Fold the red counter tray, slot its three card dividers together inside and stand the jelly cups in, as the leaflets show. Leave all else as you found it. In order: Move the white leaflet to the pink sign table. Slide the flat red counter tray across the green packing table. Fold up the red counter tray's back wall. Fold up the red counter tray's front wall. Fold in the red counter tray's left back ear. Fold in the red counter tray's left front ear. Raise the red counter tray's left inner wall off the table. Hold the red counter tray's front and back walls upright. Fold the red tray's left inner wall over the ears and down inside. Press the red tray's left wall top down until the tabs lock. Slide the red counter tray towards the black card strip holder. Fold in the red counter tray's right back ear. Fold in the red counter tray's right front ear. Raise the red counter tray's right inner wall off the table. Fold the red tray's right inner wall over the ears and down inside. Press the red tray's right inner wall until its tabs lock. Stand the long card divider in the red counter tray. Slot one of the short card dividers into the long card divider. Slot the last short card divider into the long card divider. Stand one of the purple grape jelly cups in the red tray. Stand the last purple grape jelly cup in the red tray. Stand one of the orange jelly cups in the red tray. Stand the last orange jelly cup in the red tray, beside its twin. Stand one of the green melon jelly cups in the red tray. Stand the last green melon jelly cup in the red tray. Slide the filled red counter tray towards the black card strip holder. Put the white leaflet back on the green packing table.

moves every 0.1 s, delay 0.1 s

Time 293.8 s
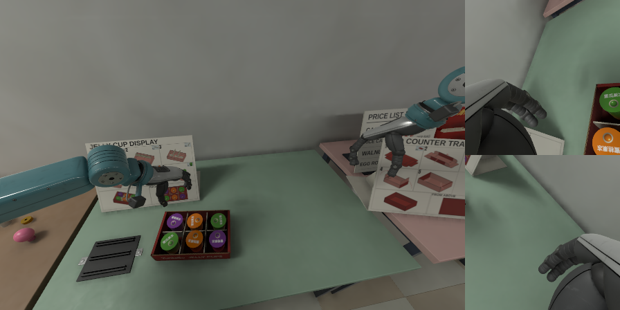C540 R595575327498592461461535585072t515503624i521590625m504590625e629542262 L454606328500600501436500423072t515497624i521409626m504410625e379558268

R500482500e498486501 L500481500e504490496
R500480501e497486502 L500479500e504490496
R500481501e497487503 L500481500e505492496
R500486500e497489501 L500487500500501500500e506495495
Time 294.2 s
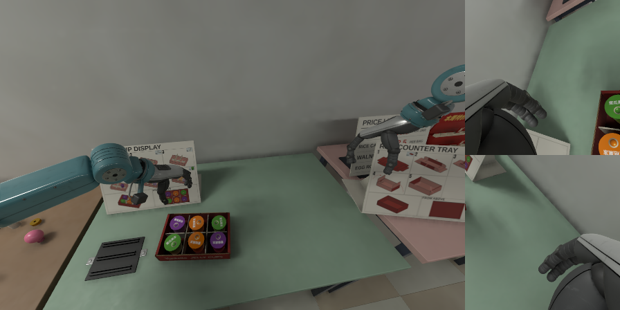C540 R595576330498592461461535585072t515503624i521590625m504590625e627545265 L454607331500600501436500423072t515497624i521409626m504410625e380563269

Re498496501 Le505501496
hold
hold
R500499501
